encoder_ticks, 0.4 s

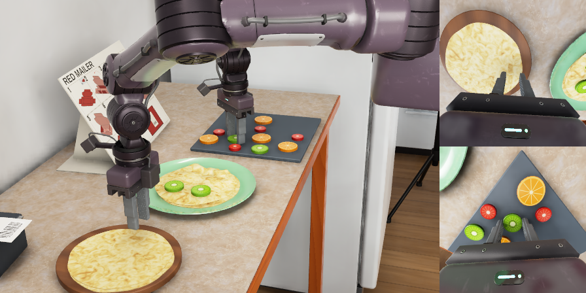R joints 88 40 -117 80 -62 3 80, 526 -258 23, 0 0 -100, 79 -62 0, 41. L joints 97 39 -123 85 -62 7 135, 525 253 60, 0 0 -100, -3 -100 0, 29. Torso joints 819. Base. Camera -18 1105 644, 36 -84 -41, -92 -38 -3
3049,2499,719,2961,1344,2080,2958,41,3147,2495,651,3018,1346,2128,3580,29,819,0,0,2048

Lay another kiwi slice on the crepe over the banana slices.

3079,2494,743,2987,1299,2086,2989,40,3147,2496,651,3017,1346,2129,3579,29,819,0,0,2048
